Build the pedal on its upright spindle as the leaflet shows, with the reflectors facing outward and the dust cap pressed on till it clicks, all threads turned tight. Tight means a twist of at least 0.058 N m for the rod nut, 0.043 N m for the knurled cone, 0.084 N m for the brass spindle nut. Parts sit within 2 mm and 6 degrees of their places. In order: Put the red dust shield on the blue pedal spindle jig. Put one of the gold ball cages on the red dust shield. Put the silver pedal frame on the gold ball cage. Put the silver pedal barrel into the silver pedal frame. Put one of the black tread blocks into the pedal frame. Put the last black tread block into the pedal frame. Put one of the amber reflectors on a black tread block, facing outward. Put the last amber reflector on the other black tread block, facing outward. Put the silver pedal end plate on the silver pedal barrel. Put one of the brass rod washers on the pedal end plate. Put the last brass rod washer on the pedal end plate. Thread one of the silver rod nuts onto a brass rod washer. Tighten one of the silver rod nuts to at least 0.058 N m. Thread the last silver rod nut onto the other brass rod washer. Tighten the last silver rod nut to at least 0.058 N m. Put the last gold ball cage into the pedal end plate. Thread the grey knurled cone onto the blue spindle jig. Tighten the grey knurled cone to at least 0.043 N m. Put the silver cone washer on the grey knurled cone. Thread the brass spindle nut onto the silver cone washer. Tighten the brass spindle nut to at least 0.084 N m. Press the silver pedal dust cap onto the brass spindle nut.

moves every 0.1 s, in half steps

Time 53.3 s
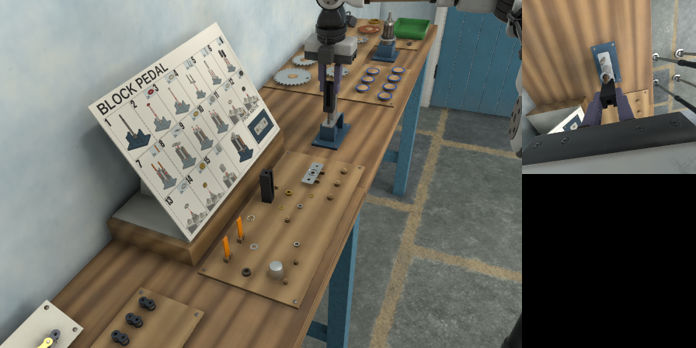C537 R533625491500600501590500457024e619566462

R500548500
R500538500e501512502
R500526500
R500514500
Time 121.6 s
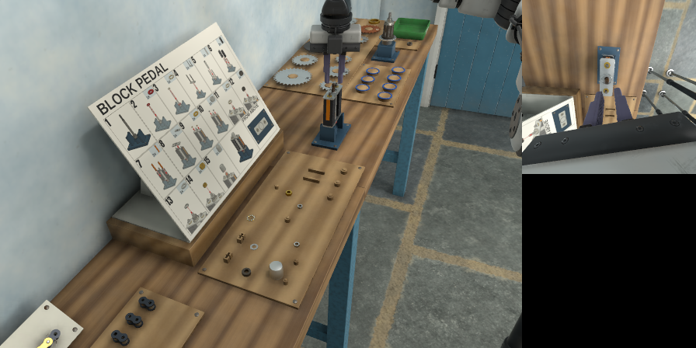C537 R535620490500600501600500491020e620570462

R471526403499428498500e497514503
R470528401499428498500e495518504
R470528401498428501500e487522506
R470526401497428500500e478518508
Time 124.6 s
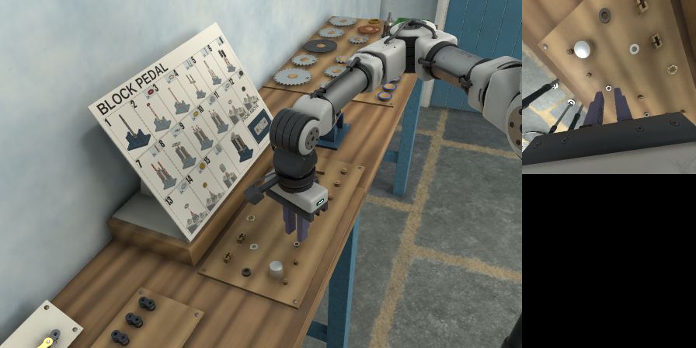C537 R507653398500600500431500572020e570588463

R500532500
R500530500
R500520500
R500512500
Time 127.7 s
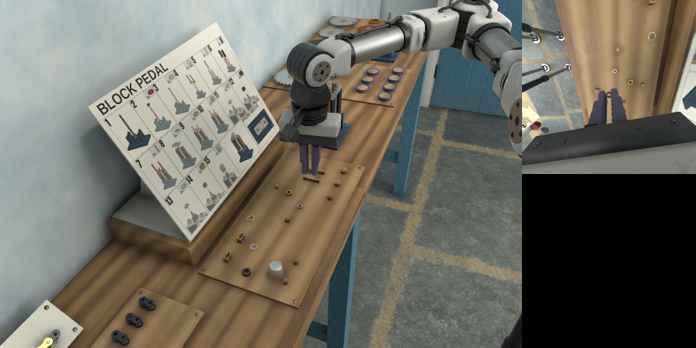C537 R516638428500600500404500528010e598579466

R532470597500454500500
R530468599500454500500
R530468599502454499500
R530470599502456499500e542488492
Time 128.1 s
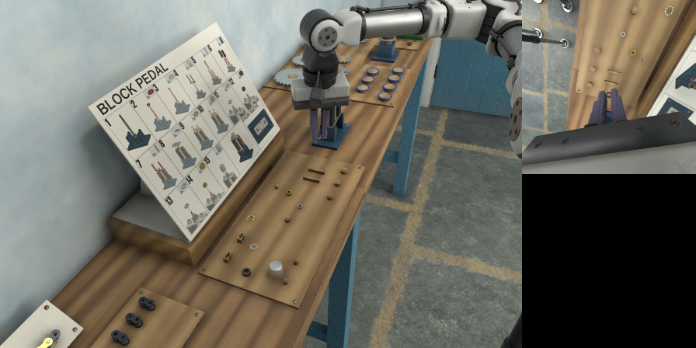C537 R524630452500600500401500490010e612578465

R530470599500456500500e537488491
R530470599500454500500e529488492
R532470597502454499500e525490493
R532468597502454499500e516490495
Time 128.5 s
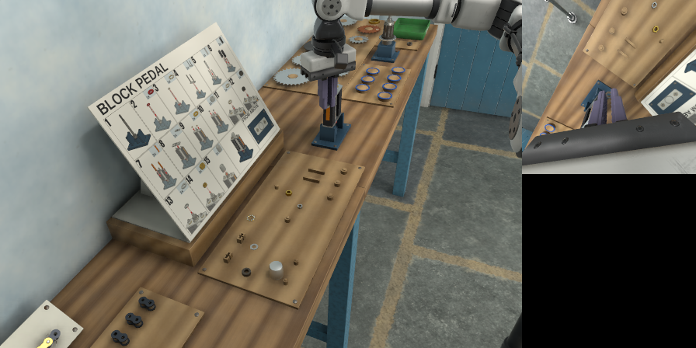C537 R531624474500600500410500457010e619576463

R530470599500454500500e510494497
R529472597500454500500e502490499
R530478594500456500500e497488500
R527486588502460499500
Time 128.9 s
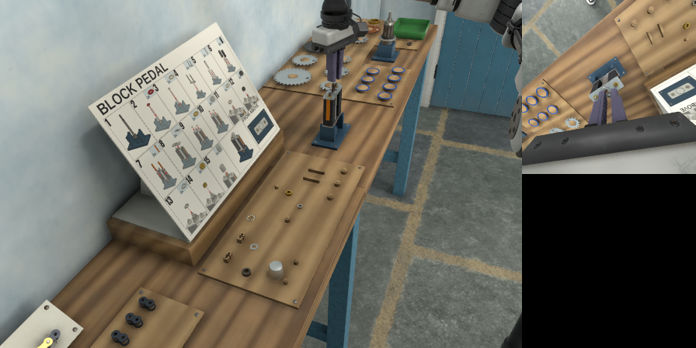C537 R537618495500600499429499430010e620574463

R520502563503468500500
R512516537501478502500
R504516517502488499500
R499506506502496499500
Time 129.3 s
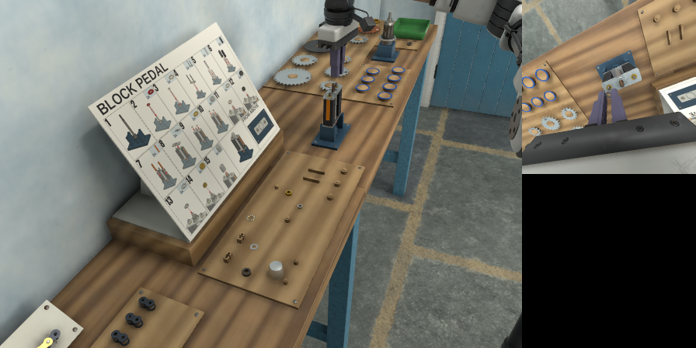C537 R539620503500600500440500420010e619575463

hold
R502500499
hold
hold
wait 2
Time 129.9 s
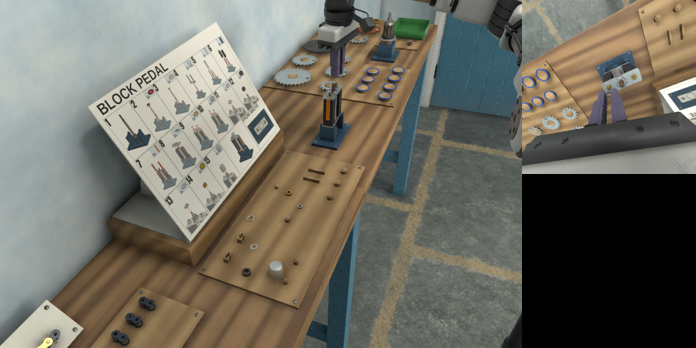C537 R539620503500600500440500420010e619575463

R498510501500496500500
R498522501500494500500
R498522501500492500500
R500516500500492500500
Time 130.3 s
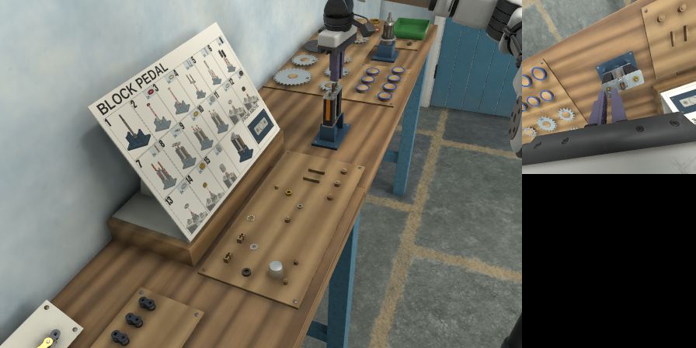C537 R539624503500600500443500418010e619577463

R500514500500492500500
R500514500500492500500
R500512500500494500500
R500508500500496500500
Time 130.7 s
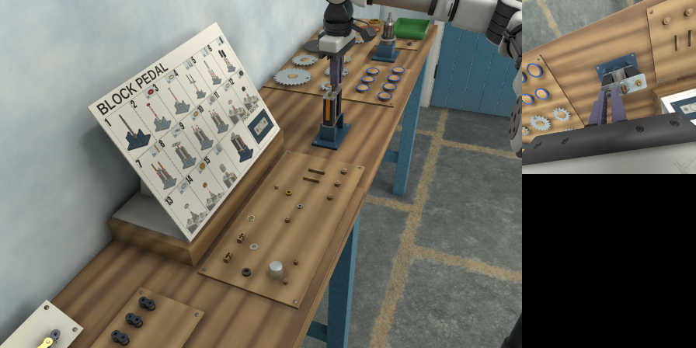C537 R539626503500600500447500415010e619579463

R500504500
R500504500500498500500
hold
hold
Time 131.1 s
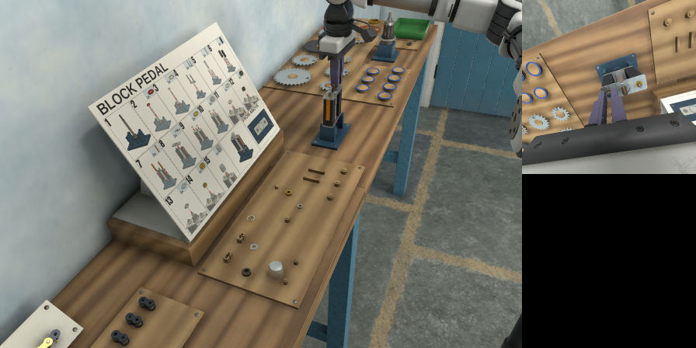C537 R539626503500600500449500414010e619579463

R500504500500544500500e500494500
R500504500500588500500
R500504500500604500500e500498500
R500504500500604500500
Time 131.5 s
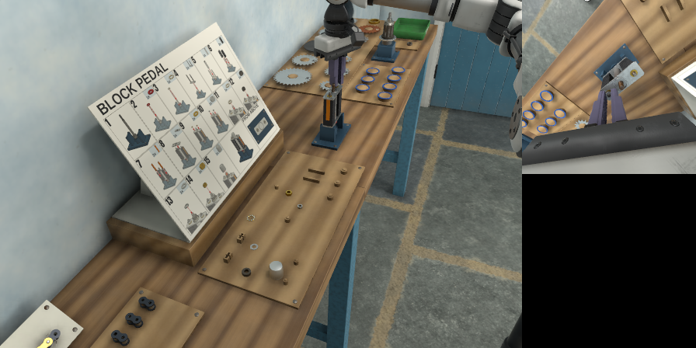C537 R539627503500600500419500442010e619578463

R500504500500604500500e500496500
R500504500500606500500
R500504500500606500500e500496500
R500504500500604500500
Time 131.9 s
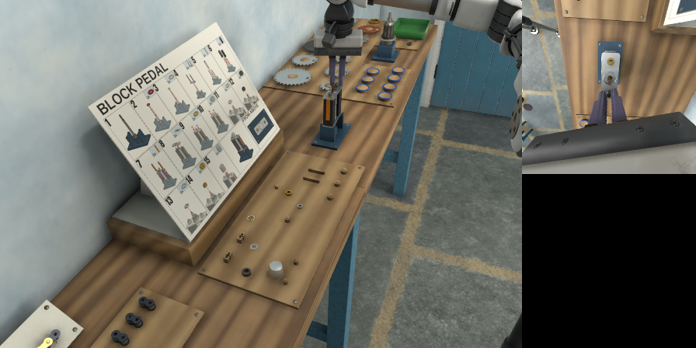C537 R539627503500600500403500526010e619578463

R500504500500604500500
R500504500500606500500e500496500
R500504500500606500500
R500504500500604500500
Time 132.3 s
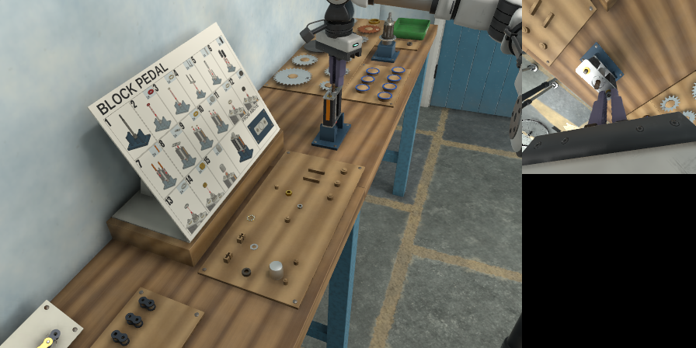C537 R539627503500600500442500581010e619577463

R500504500500604500500e500496500
R499504498500606500500
R499504498500606500500e500496500
R499504498500604500500
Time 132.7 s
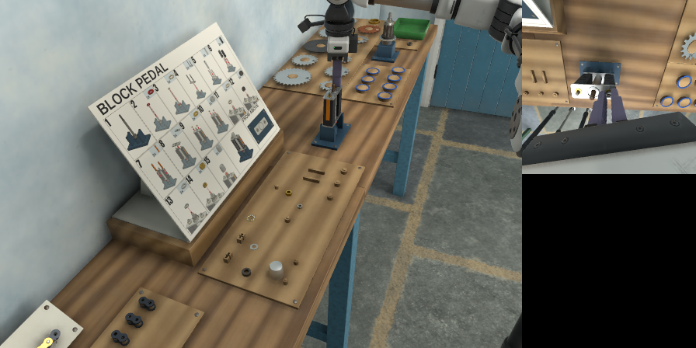C537 R539627503500600500526500597010e620577463

R500504500500604500500e500498500
R500504500500606500500
R499502498500606500500e502494499
R499502498500604500500
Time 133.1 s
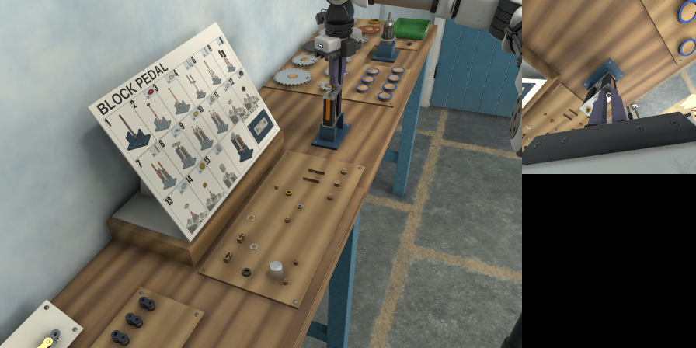C537 R539627503500600500581500558010e620576463

R499502498500604500500e502494499
R497502500500604500500
R497502500500604500500e502496499
R500502500500604500500
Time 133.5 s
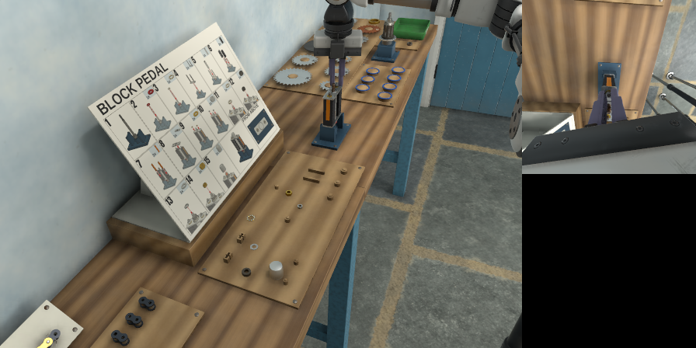C537 R539627503500600500599500484010e619575463

R500502500501602502500e500494500
R498502501501602502500
R498502501500604500500e497492500
R498502501500604500500
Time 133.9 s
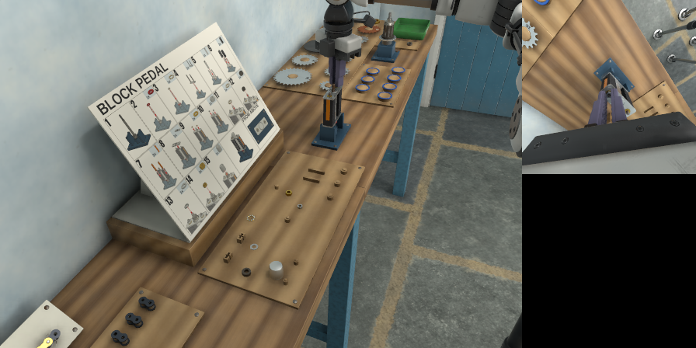C537 R539627503500600500550500413010e619573463

R500502500501604502500e500492500
R500502500501596502500
R500502500501560502500
R498502501500522500500
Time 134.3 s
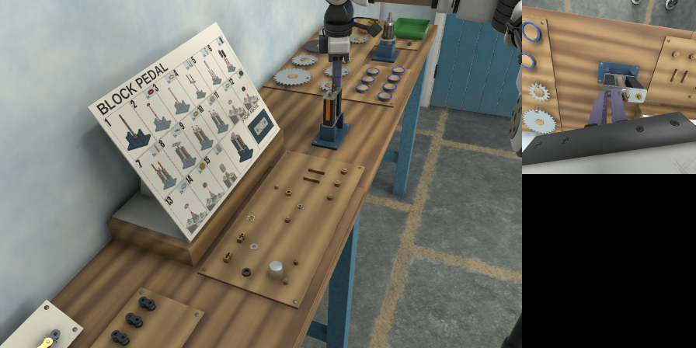C537 R539627503500600500488500401010e620572462

hold
hold
R500502500500498500507
hold
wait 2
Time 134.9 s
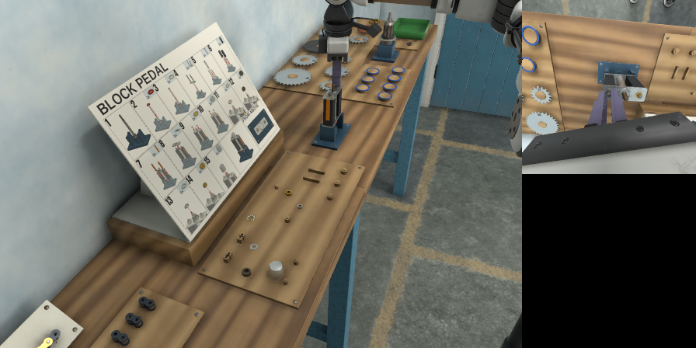C537 R539627503500600500486500401010e619572462

hold
hold
R500498500500492500500
R500496500500456500500e502496499
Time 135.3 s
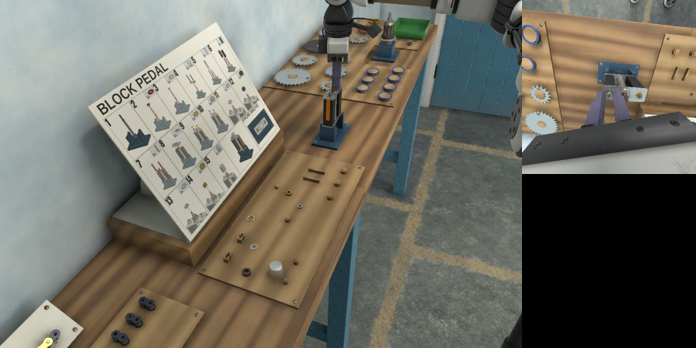C537 R539627503500600500488500401017e619573463

R500494500500416500500
R500494500500396500500e498504501
R500498500500394500500
R500502500500394500500e498502501
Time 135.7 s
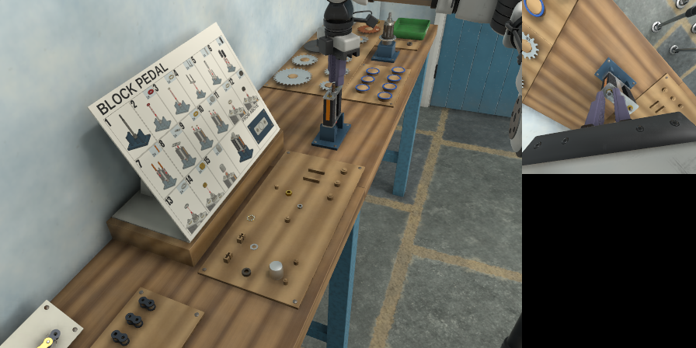C537 R539626503500600500556500417017e619573463

R500502500500394500500
R500498500500394500500
R500500500499392498500e500506500
R500500500499392498500
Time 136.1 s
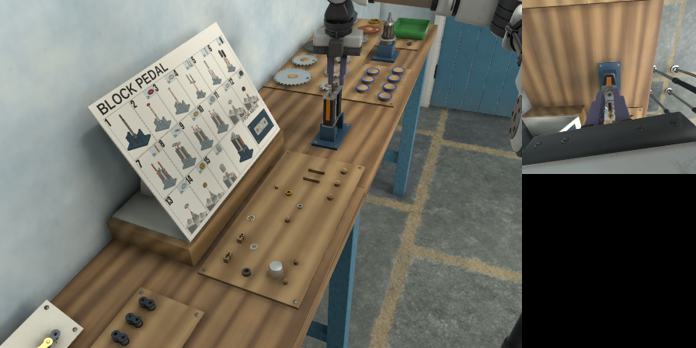C537 R539626503500600500599500483017e619575463

R500500500500394500500e498506501
R500500500500394500500
R502500499500394500500e498504501
R500500500500394500500
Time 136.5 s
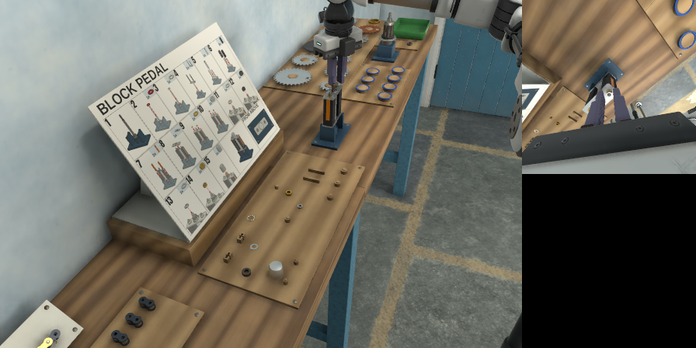C537 R539626503500600500580500560017e619576463

R500500500500394500500e500502500
R500500500500394500500
R500500500502394499500e500500500
R500500500502394499500
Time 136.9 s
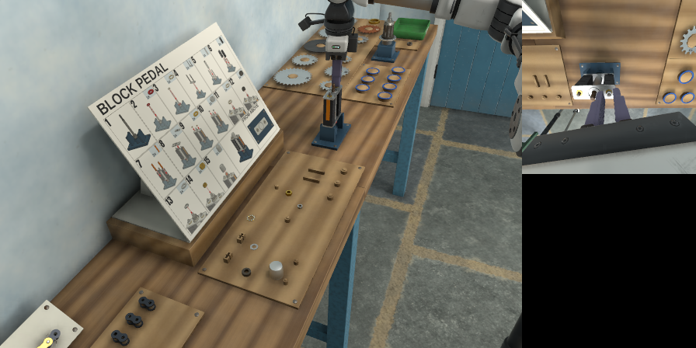C537 R539626503500600500513500599017e620577463

R500500500499394498500e498500501
R500500500499394498500
R500500500500394500500e500500500
R500502500500394500500
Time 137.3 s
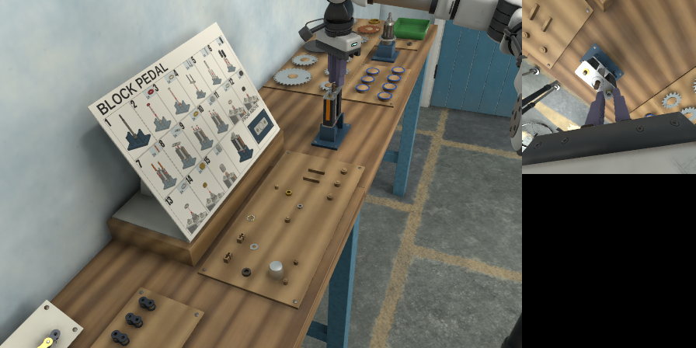C537 R539626503500600500446500584017e619577463

R500500500500394500500e500502500
R500500500500392500500
R500500500500392500500e500504500
R500502500500394500500
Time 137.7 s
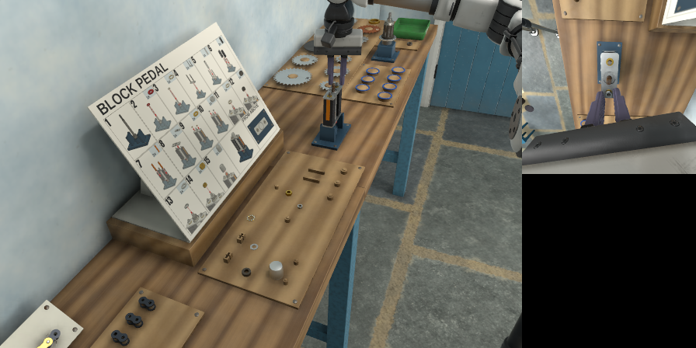C537 R539626503500600500400500508017e619578463

R500504500500402500500e500498500
R500504500500438500500
hold
hold
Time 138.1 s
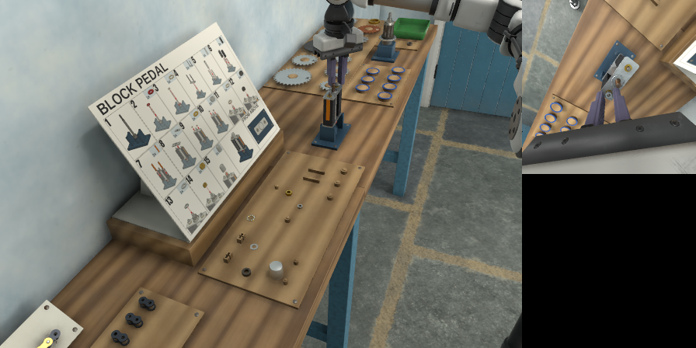C537 R539627503500600500407500462017e619578463

R500500500500500500500
hold
R500500500500500500495
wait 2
R500500500500500500497
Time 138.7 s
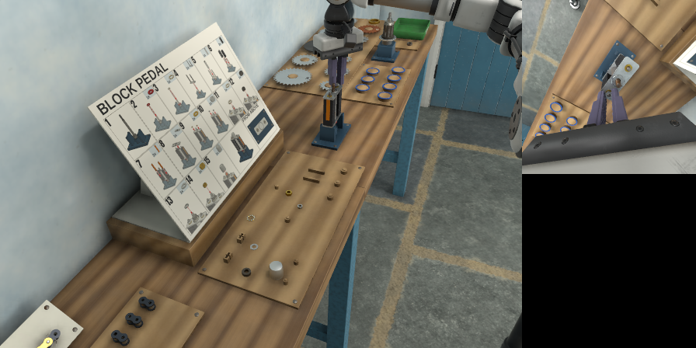C537 R539627503500600500408500462012e619578463

hold
R500500500500500500497
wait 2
R500500500500508500500
R500500500500546500500
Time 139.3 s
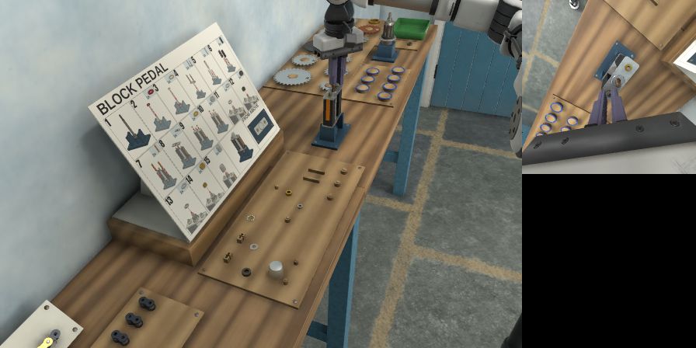C537 R539627503500600500407500464010e619578463

R500500500500584500500e500498500
R500500500500602500500
R500500500500606500500e500498500
R500500500500606500500
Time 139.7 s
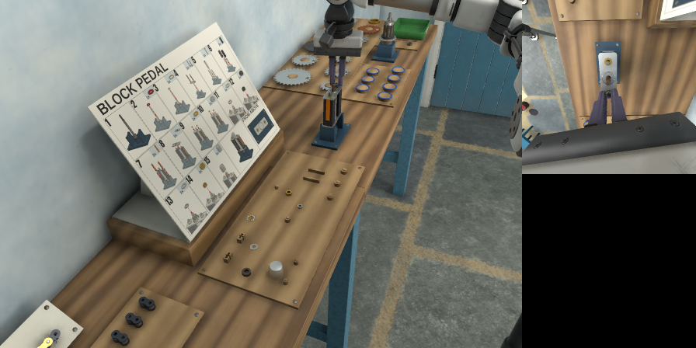C537 R539627503500600500403500524010e619578463

R500500500500606500500e502492499
R500500500500606500500
R500500500500608500500
R497500500500608500500e502496499
